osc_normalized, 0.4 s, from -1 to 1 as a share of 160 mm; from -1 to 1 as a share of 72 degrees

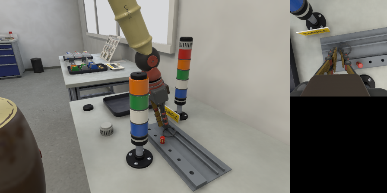R 590 -243 47, 27 -11 -96, -48 -88 -3, 14. Camera 93 -549 405, 71 58 -39, 63 -77 1

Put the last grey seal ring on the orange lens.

[0.022, -0.010, -0.109, -0.026, 0.003, 0.071, 0.79]
